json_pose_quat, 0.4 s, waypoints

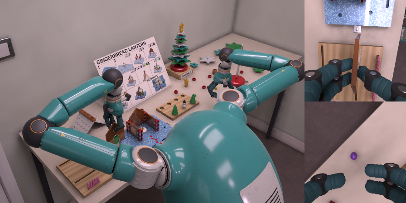R 293 -470 84, 1 0 -100, 67 74 0, 24, tips 0 -21 130, 12 20 130, -12 20 130. L 381 130 176, 8 -1 -100, -100 1 -8, 0, tips 0 10 145, 12 -8 146, -12 -7 147. Base. Camera -364 642 937, 59 -57 -58, -69 -72 0
{"right": {"position": [0.293, -0.470, 0.084], "rotation": [0.002, 0.358, 0.934, 0.001], "gripper": 0.024, "thumb": [0.000, -0.021, 0.130], "index": [0.012, 0.020, 0.130], "middle": [-0.012, 0.020, 0.130]}, "left": {"position": [0.381, 0.130, 0.176], "rotation": [0.027, -0.704, 0.709, -0.031], "gripper": 0.000, "thumb": [0.000, 0.010, 0.145], "index": [0.012, -0.008, 0.146], "middle": [-0.012, -0.007, 0.147]}, "base": [0.000, 0.000, 0.000]}

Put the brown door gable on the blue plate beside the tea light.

{"right": {"position": [0.292, -0.470, 0.083], "rotation": [0.002, 0.358, 0.934, 0.002], "gripper": 0.023}, "left": {"position": [0.380, -0.029, 0.206], "rotation": [0.023, -0.704, 0.709, -0.030], "thumb": [0.000, -0.005, 0.137], "index": [0.012, 0.003, 0.141], "middle": [-0.012, 0.006, 0.141]}}
